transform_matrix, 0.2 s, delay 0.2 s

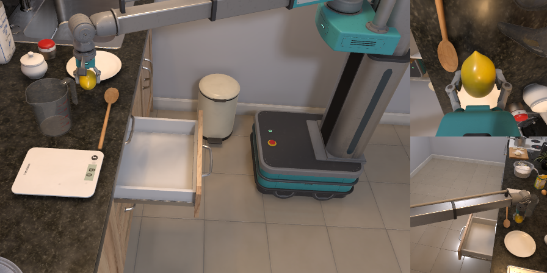R 1021 523 982, 3 1 -100, 98 18 3, 53. Camera 681 1601 1808, -5 -71 -70, -100 -1 8
matrix: -0.180 0.983 0.031 1.021 0.984 0.180 0.007 0.523 0.001 0.032 -0.999 0.982; gripper: 0.053

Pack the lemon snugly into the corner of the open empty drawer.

matrix: -0.603 0.798 -0.003 0.917 0.798 0.603 -0.003 0.563 0.000 -0.004 -1.000 0.982; gripper: 0.047
